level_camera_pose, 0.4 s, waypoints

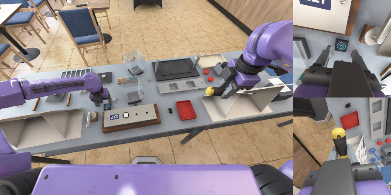R 299 365 261, 0 100 0, -1 0 100, 31. L -261 623 357, 0 100 0, -99 0 -16, 68. Base. Head 0 57. Camera 683, 0 84 54, 100 0 0
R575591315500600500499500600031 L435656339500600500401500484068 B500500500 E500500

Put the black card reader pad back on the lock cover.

R575591315501600500499500600000 L436667339500600501401500485068
